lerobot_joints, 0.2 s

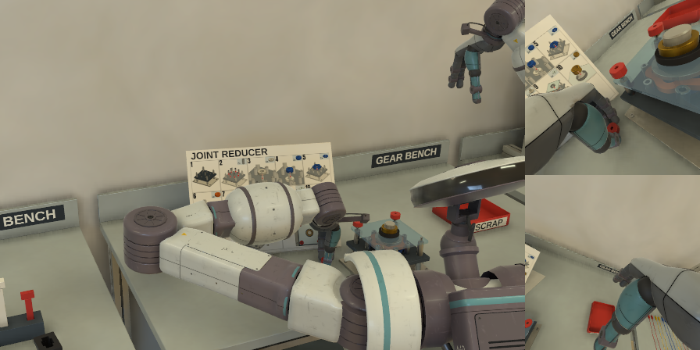R joints 149 41 -56 92 -102 113 -135, 720 -221 459, 0 0 -100, 100 0 0, 119, tips 21 -13 152, 30 130 154, 6 130 155. L joints 138 61 -95 137 60 -75 71, 625 154 22, 2 0 -100, -99 17 -2, 20, tips 21 -36 154, 34 -76 155, 9 -78 155. Torso joints 247. Base. Camera -961 575 959, 91 -14 -39, -14 -99 2
{"right_j1.pos": 148.7, "right_j2.pos": 41.4, "right_j3.pos": -56.0, "right_j4.pos": 92.4, "right_j5.pos": -102.2, "right_j6.pos": 113.1, "right_j7.pos": -135.2, "right_grip.pos": 100, "right_thumb_x.pos": 21.3, "right_thumb_y.pos": -13.5, "right_thumb_z.pos": 151.9, "right_index_x.pos": 30.0, "right_index_y.pos": 129.6, "right_index_z.pos": 153.6, "right_middle_x.pos": 5.7, "right_middle_y.pos": 130.2, "right_middle_z.pos": 154.5, "left_j1.pos": 137.5, "left_j2.pos": 61.2, "left_j3.pos": -94.9, "left_j4.pos": 136.9, "left_j5.pos": 60.1, "left_j6.pos": -74.5, "left_j7.pos": 71.1, "left_grip.pos": 17, "left_thumb_x.pos": 21.4, "left_thumb_y.pos": -36.3, "left_thumb_z.pos": 153.7, "left_index_x.pos": 33.7, "left_index_y.pos": -75.7, "left_index_z.pos": 155.2, "left_middle_x.pos": 8.9, "left_middle_y.pos": -77.5, "left_middle_z.pos": 154.5, "t1.pos": 247.0, "forward.pos": 0.0, "left.pos": 0.0, "turn_left.pos": 0.0}

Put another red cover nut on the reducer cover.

{"right_j1.pos": 148.7, "right_j2.pos": 41.4, "right_j3.pos": -56.0, "right_j4.pos": 92.4, "right_j5.pos": -102.2, "right_j6.pos": 113.1, "right_j7.pos": -135.2, "right_grip.pos": 100, "right_thumb_x.pos": 21.3, "right_thumb_y.pos": -13.4, "right_thumb_z.pos": 152.0, "right_index_x.pos": 30.0, "right_index_y.pos": 129.5, "right_index_z.pos": 153.6, "right_middle_x.pos": 5.7, "right_middle_y.pos": 130.2, "right_middle_z.pos": 154.5, "left_j1.pos": 137.5, "left_j2.pos": 61.1, "left_j3.pos": -94.9, "left_j4.pos": 136.9, "left_j5.pos": 60.1, "left_j6.pos": -74.5, "left_j7.pos": 71.1, "left_grip.pos": 3, "left_thumb_x.pos": 22.3, "left_thumb_y.pos": -48.8, "left_thumb_z.pos": 149.7, "left_index_x.pos": 32.7, "left_index_y.pos": -70.2, "left_index_z.pos": 153.2, "left_middle_x.pos": 9.2, "left_middle_y.pos": -72.7, "left_middle_z.pos": 152.7, "t1.pos": 246.9, "forward.pos": -0.1, "left.pos": -0.1, "turn_left.pos": 0.0}
